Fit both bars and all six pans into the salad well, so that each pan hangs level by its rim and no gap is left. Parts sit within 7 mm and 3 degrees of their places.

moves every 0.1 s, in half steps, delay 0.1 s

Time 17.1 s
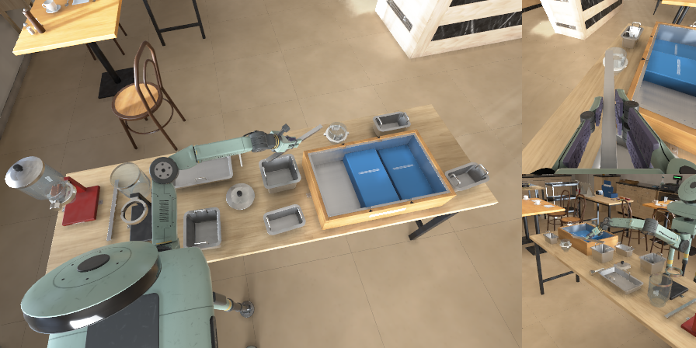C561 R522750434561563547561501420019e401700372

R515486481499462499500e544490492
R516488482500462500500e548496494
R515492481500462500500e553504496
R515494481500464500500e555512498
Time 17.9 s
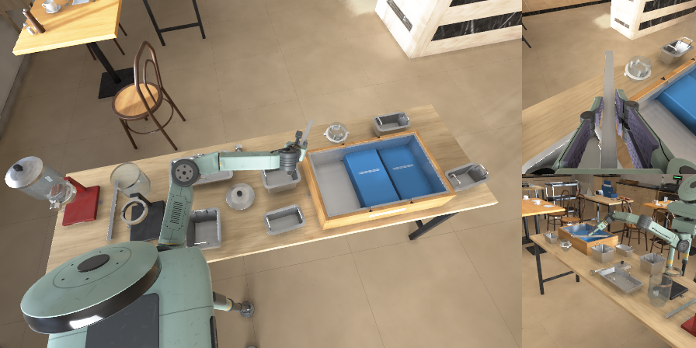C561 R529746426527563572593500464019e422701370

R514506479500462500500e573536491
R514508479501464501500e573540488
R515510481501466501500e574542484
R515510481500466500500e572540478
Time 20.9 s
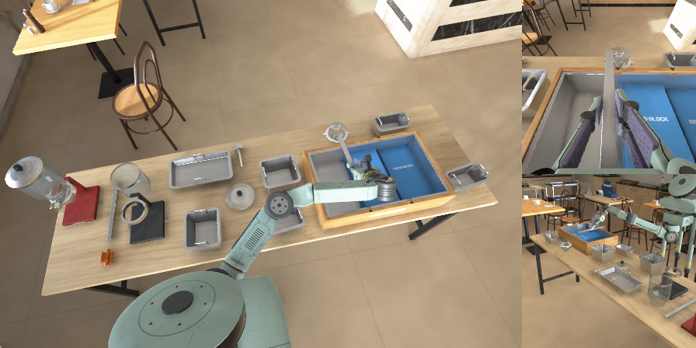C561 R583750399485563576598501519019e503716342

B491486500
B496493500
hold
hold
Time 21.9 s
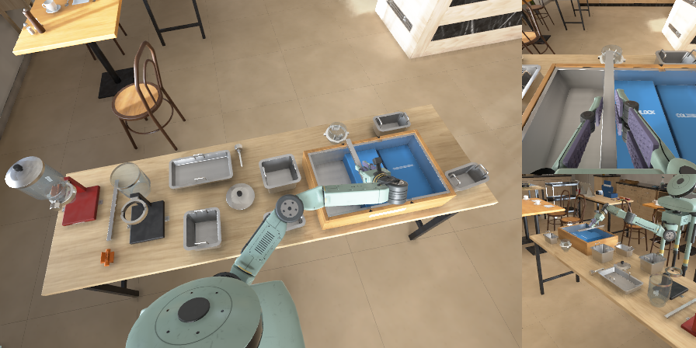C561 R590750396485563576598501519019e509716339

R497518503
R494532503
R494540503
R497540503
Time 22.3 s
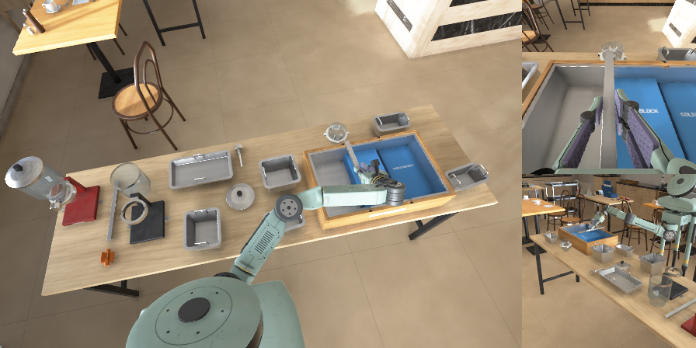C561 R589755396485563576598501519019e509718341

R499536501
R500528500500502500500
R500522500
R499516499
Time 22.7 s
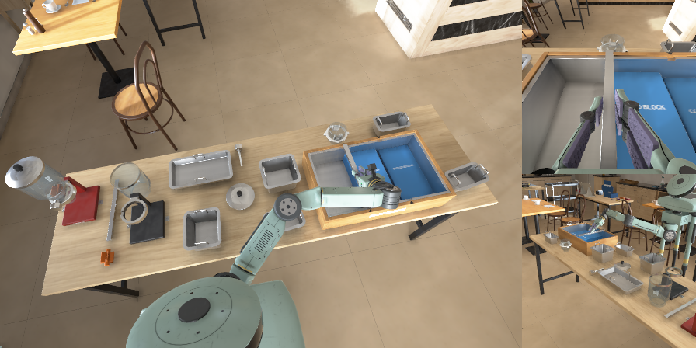C561 R589762397485563576598501518019e508721343

R499510499
R500506500
R500508500
R500508500
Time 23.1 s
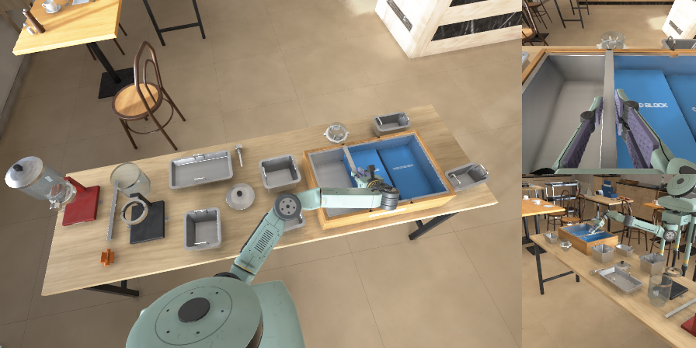C561 R589764397485563576598501518019e508722343

R500506500
R500506500
R501506499
R500506500
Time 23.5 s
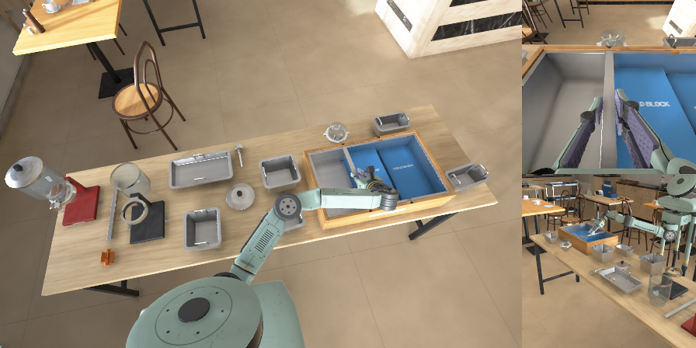C561 R589766397485563576598501518019e508723343

hold
R500502500
hold
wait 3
R500500500500500500517
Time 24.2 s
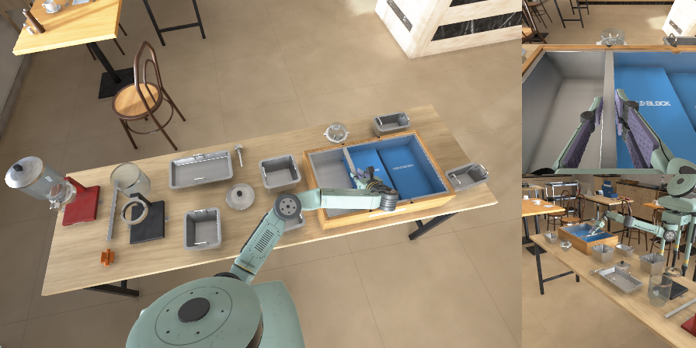C561 R589767397486563576598501518019e508724343

R500498500
R500496500
R500494500
R500492500
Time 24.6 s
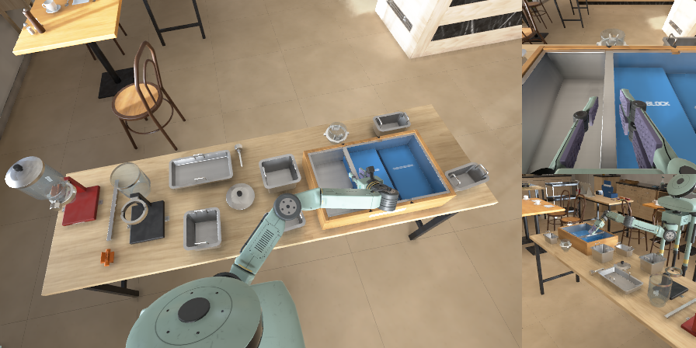C561 R589766397486563576598501518037e508723343

R500486500
R496472498
R487460498
R470454497
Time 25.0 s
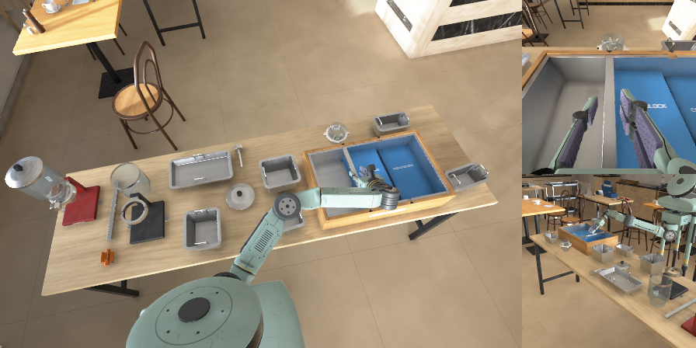C561 R588762396486563576598500518037e507722343

R452452498
R431460495
R412468496
R401476495
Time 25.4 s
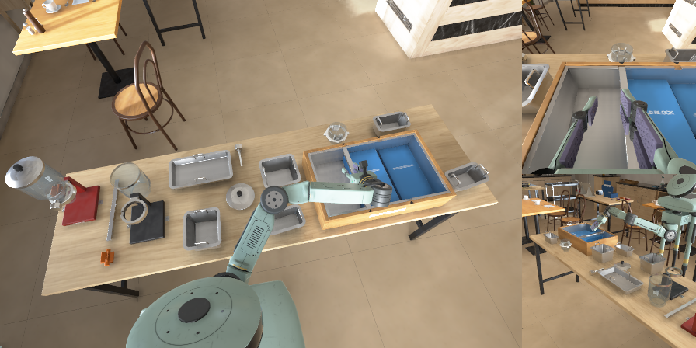C561 R576752395486563577598500518037e497714347

R394480493
R394482493
R394482493
R391482493
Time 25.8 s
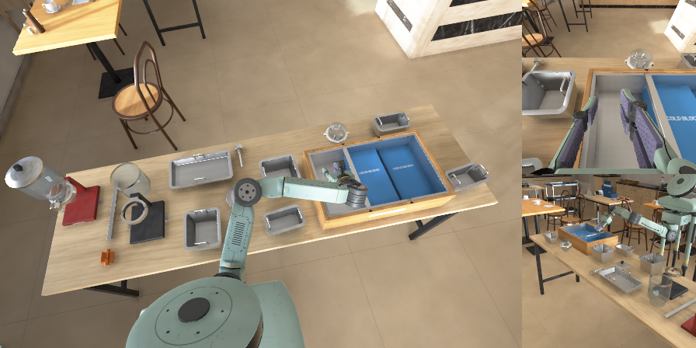C561 R554748394486563577598500518037e475707352

R395482495501500501500e399494505
R395482498e399512508
R392480500e395508498
R394476505e397498485
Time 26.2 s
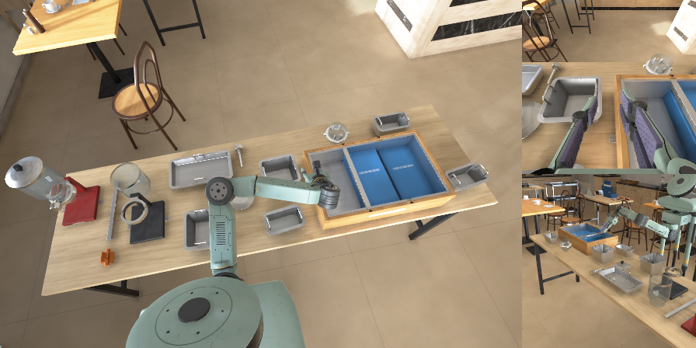C561 R531744393487562577599500517037e452705353

R394476505
R394478505
R394478505
R395476506
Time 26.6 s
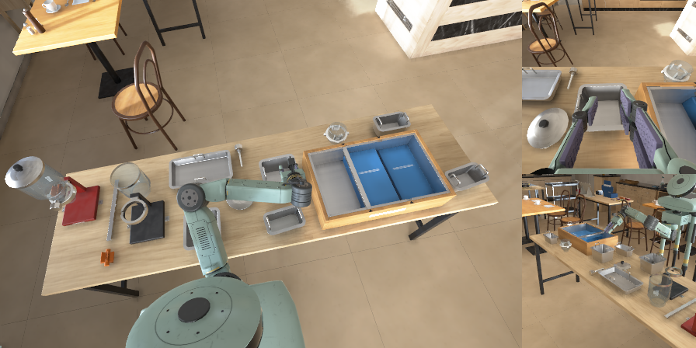C561 R508738393487562577599500517037e429705348

R395478506
R395480506
R392478506501500501500
R394480505
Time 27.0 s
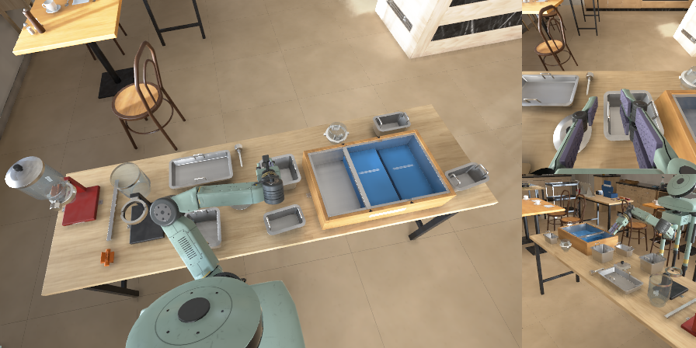C561 R485734394487562577599500517037e407707337

R394482502
R395484500
R395486498e427528420
R394488493501500499500
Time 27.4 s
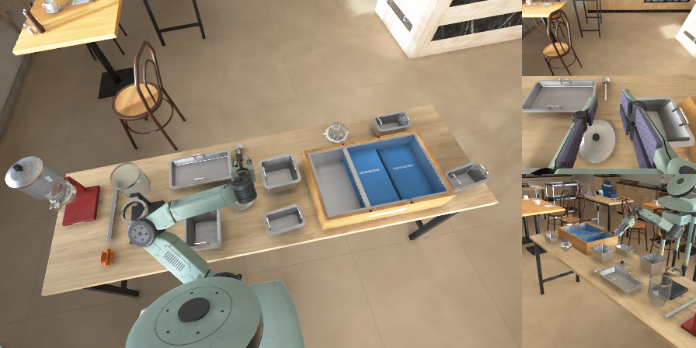C561 R462730394487562578599500516037e389713323

R396490489
R394494488
R392496488
R393496483501500501500
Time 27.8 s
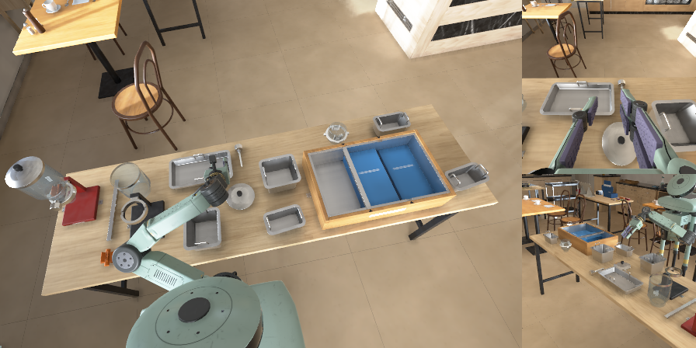C561 R439728392487561578599500516037e375723304

R395498482
R395502479
R398504477
R398506474
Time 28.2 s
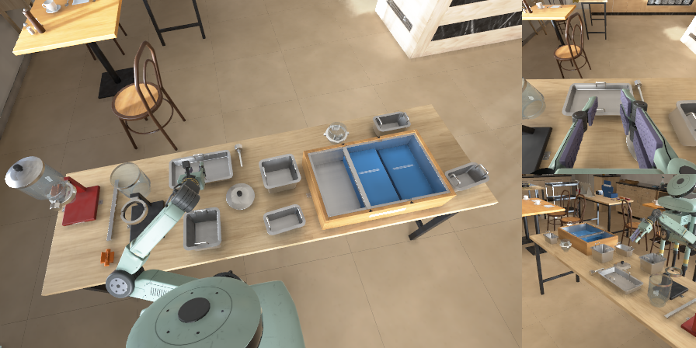C561 R416728388487560579599500516037e368734287

R398508471
R400510470
R405510470501500501500
R421510475
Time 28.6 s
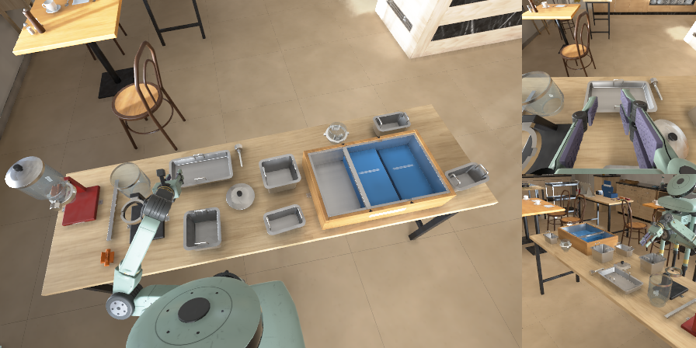C561 R394729381487560579599500516037e366745271

R436510477500500500500
R457506485
R474502492
R487502495
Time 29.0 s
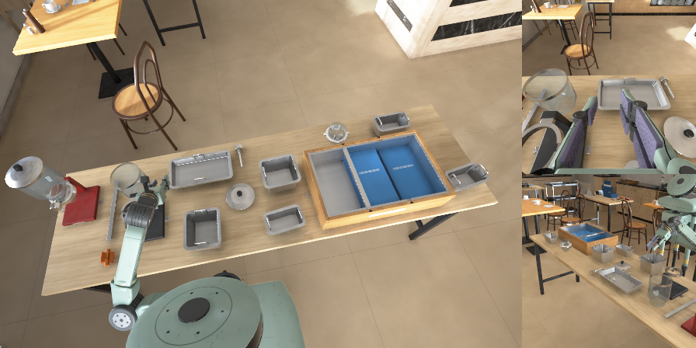C561 R382731377488560579599500515037e367752263

hold
hold
R501500501
hold
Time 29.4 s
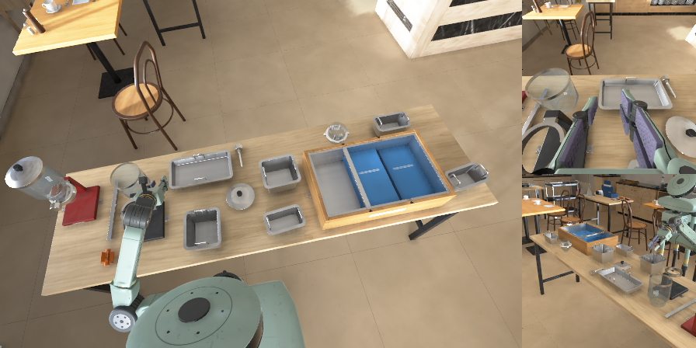C561 R381731376487560579599500516037e367753262

hold
R490502495
R481504491
R464506481
R452510474
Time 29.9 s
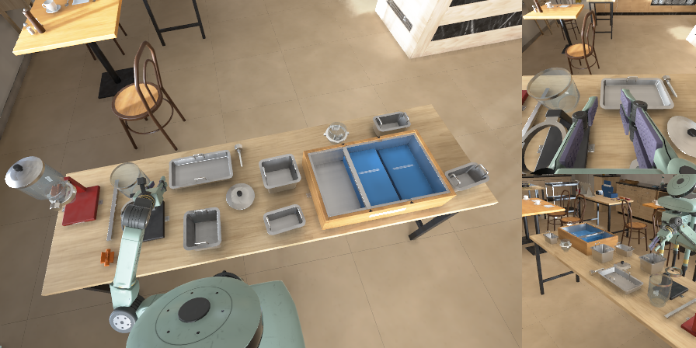C561 R379732375487560579599500516037e367753261

R432514464
R417516456
R410516455501502499500
R404518457
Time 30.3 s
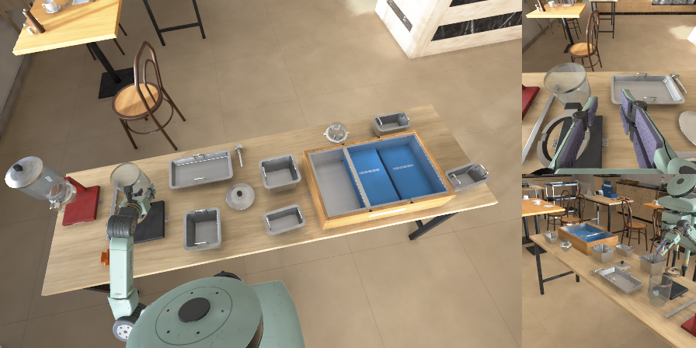C561 R366734368488560579599500515037e369759254

R401518463501500501500
R403516467
R401514471
R398516477
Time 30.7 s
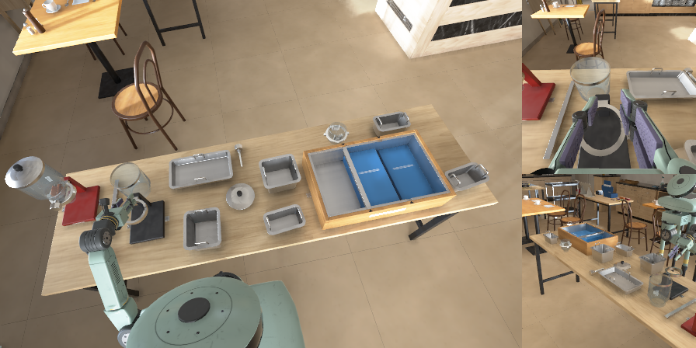C561 R345738360488559580599500514037e371765248

R398516479
R399514478
R396514478
R405518481
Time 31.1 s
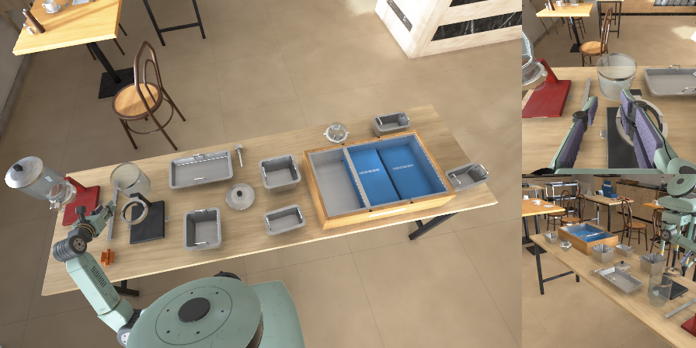C561 R323741354489559580599500514037e371763250

R419528485
R431538487
R455550492501500501500
R471562494
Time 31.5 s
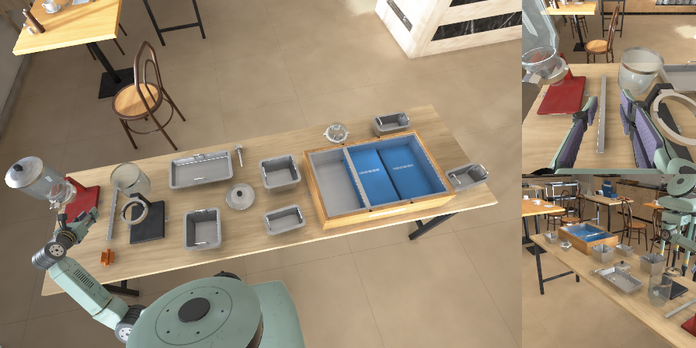C561 R305747351489559580599500514037e370761254

R485566498
R494560500
R500546500
R500532500
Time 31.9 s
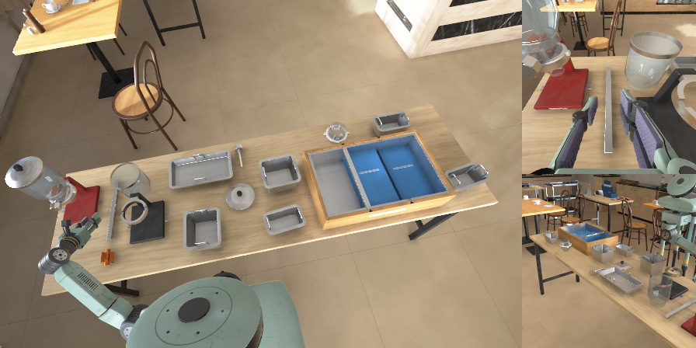C561 R300761350489559580599500514037e371768253

R500520500
R501512501e503512506
hold
hold
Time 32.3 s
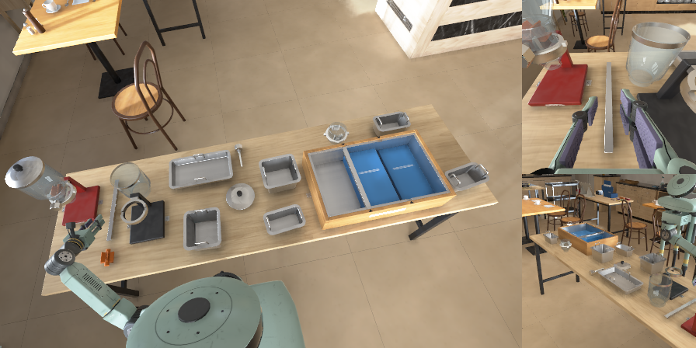C561 R300766350488558580599500514037e372772253

hold
hold
R500500500
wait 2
R500506508
R496516520
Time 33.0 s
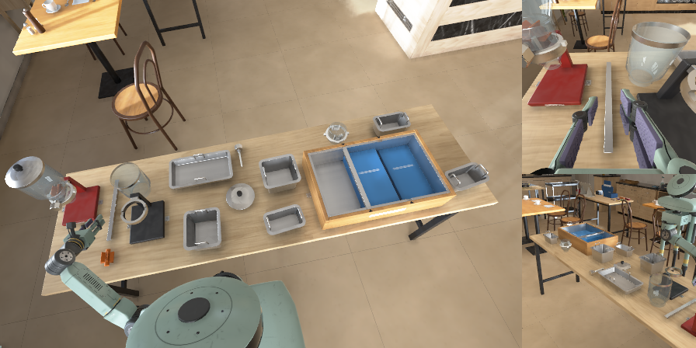C561 R300766350488559580599500514037e372772254

R494530538
R492538551
R491546562
R491548565500498500500
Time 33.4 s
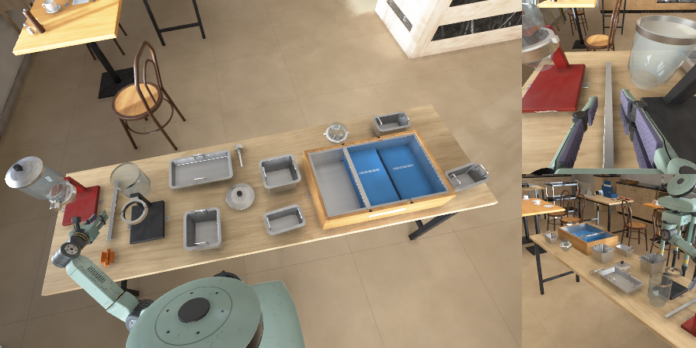C561 R299772359489559580599500514037e372773258

R491548562
R493548555
R494548544
R494546532
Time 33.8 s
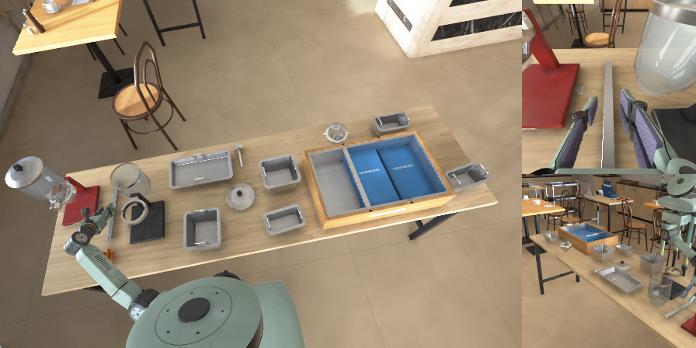C561 R297783372489559580599500514037e371775268

R496542520
R499534514
R498524507
R498512504
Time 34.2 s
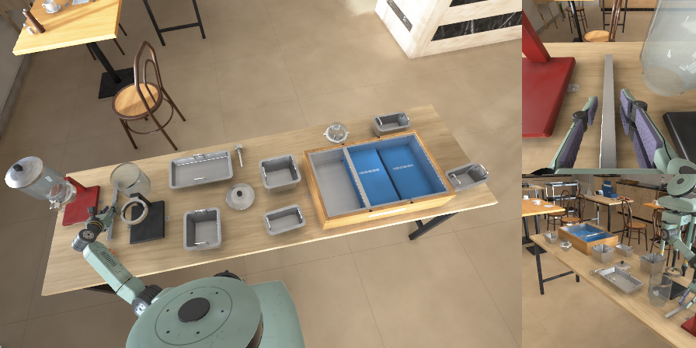C561 R297791376488559580599500515037e372777272

R500504500
hold
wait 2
R500500500499500499463
hold
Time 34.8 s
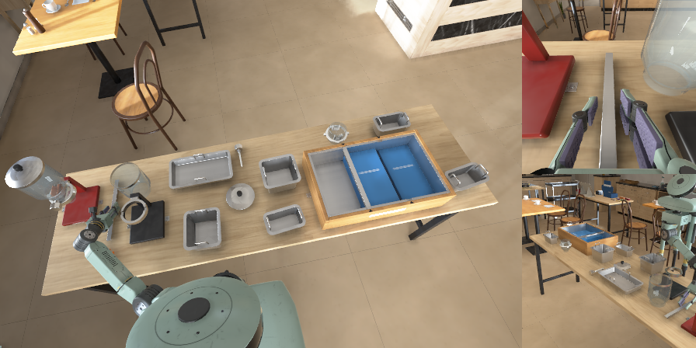C561 R297792376488559580599500515037e372778272

R500500500500500500500
hold
hold
hold
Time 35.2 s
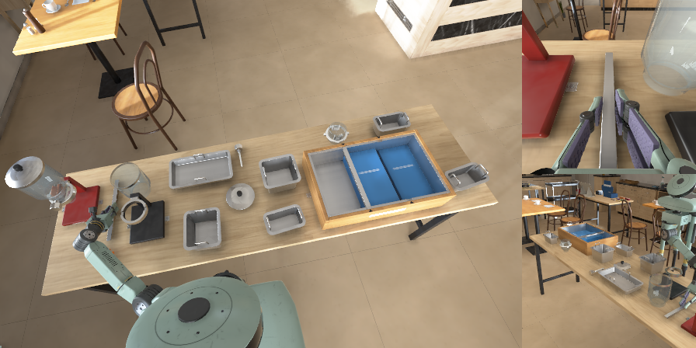C561 R297792376488559580599500515020e372778272

hold
hold
R500496500
R500488500
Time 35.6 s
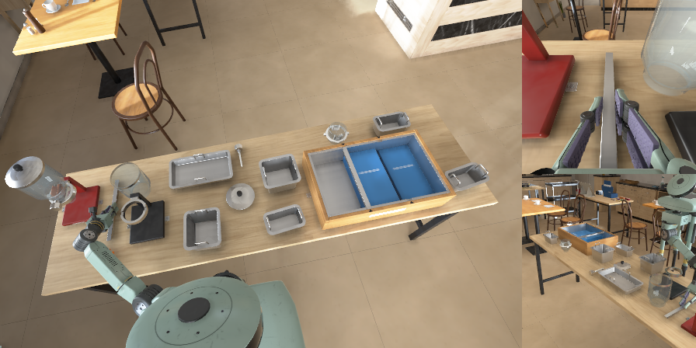C561 R297792376488559580599500515020e372778272

R500476500
R500462500
R500460500
R500470500
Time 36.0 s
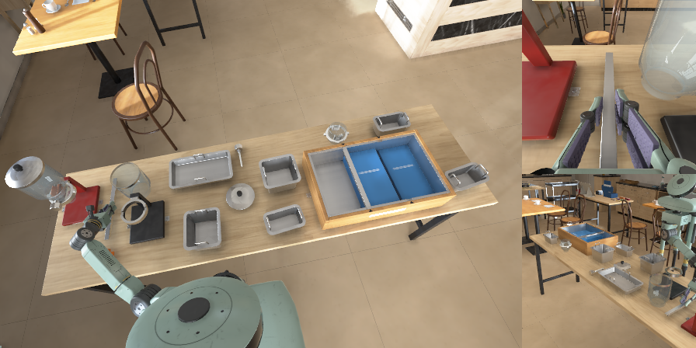C561 R297787376488559580599500515020e371776272

R500484500
R500492500
hold
hold
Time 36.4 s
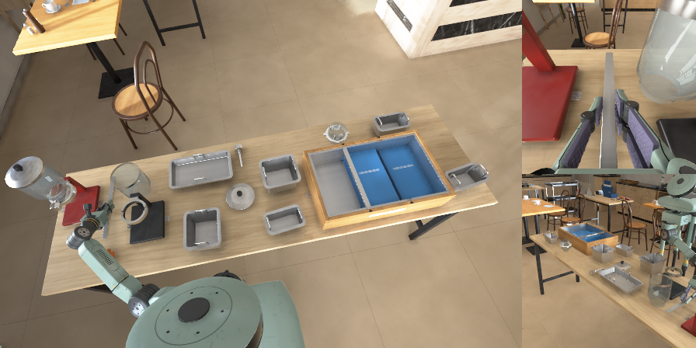C561 R297783376488559580599500515020e371773272

hold
R500492500
R500480500
R500462500
R500448500
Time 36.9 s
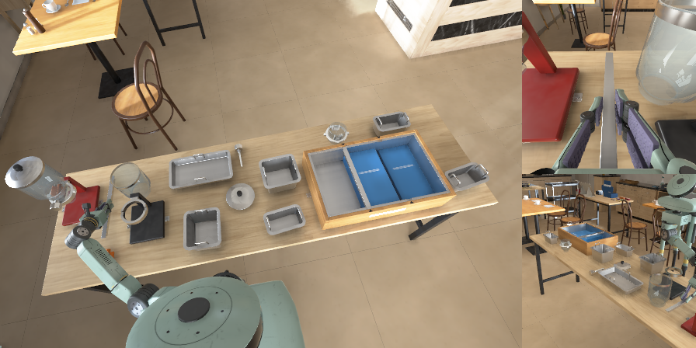C561 R296781376488559580599500515020e370772272

R500430500
R500416500
R500410500
R503406500
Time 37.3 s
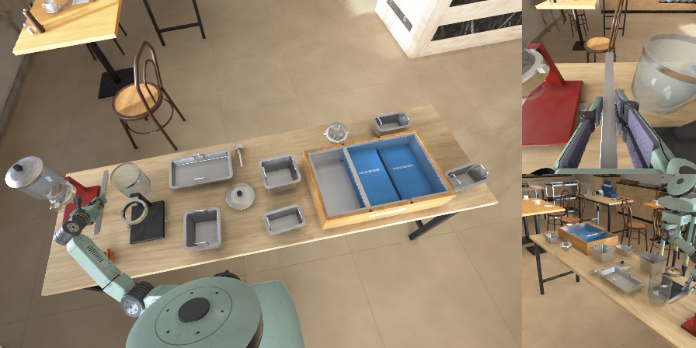C561 R296765376488559580599500515020e368764273

R507410502
R515416505
R532426511
R550436517
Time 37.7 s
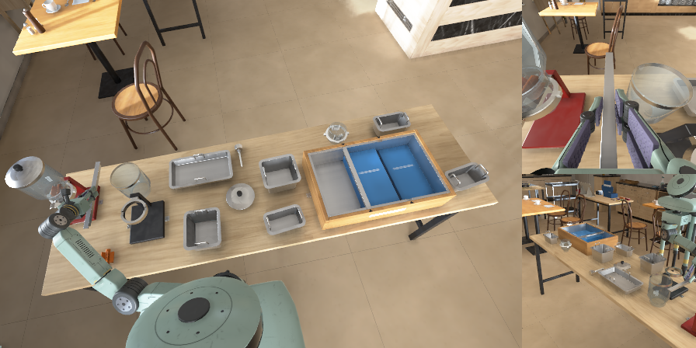C561 R299746377488559580599500515020e367753275

R570452523e499498493
R586462527e500510492
R596470532
R599474532500500500500
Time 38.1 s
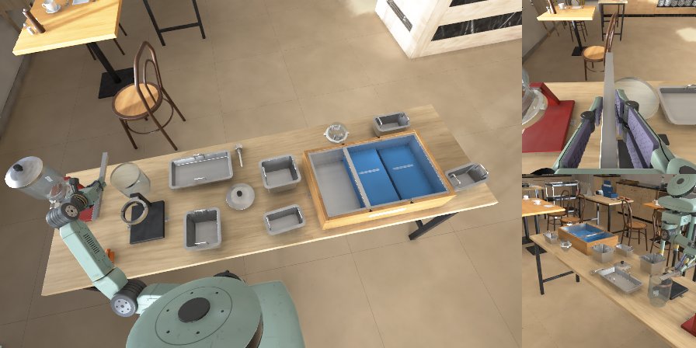C561 R315736382487559580599500515020e366751273

R603476533
R603478533
R604480535
R604482535
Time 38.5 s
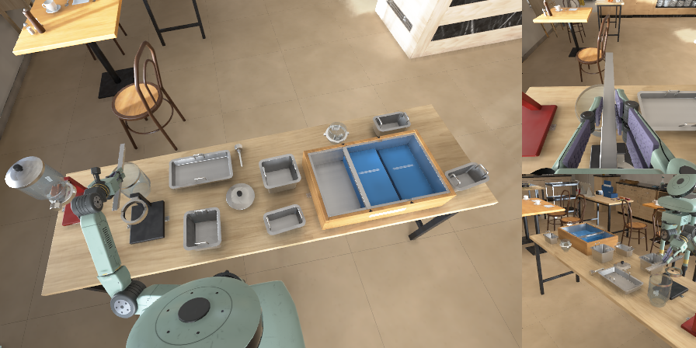C561 R337731390487559580599500516020e366751273

R604484535500500500500
R603486533e501488531
R604486535
R604490535
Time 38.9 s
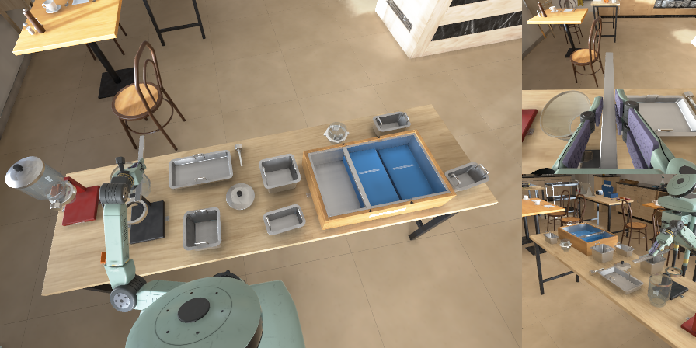C561 R360728397487559580599501516020e366748277

R603494533
R606496534
R607498535500500500500
R606502534
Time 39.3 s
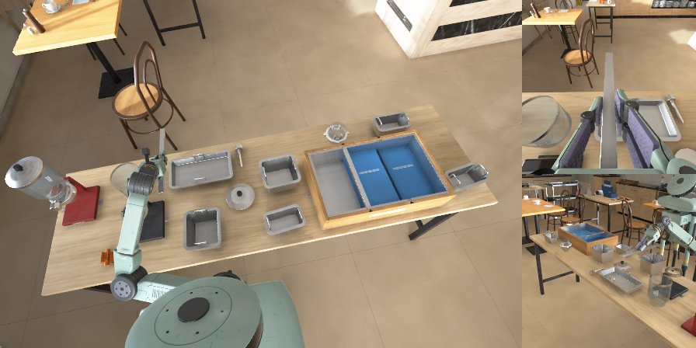C561 R382727405487559580599500516020e367744285

R603506533
R606508534
R603510533
R607514535500500497500
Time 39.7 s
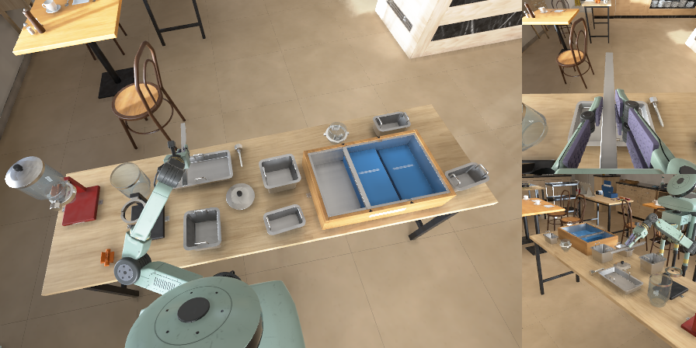C561 R405728412486559580599500516020e370739297

R604516535
R604520535500500500500
R602520532
R602522532500500500500
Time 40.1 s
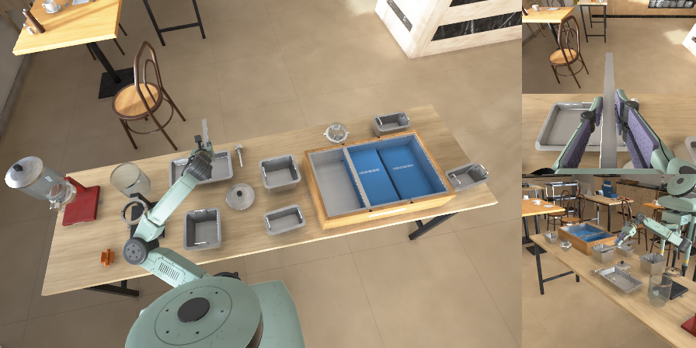C561 R428732420486559579599500517020e376734312

R603524533
R603526533
R602528532
R599528532500500500500
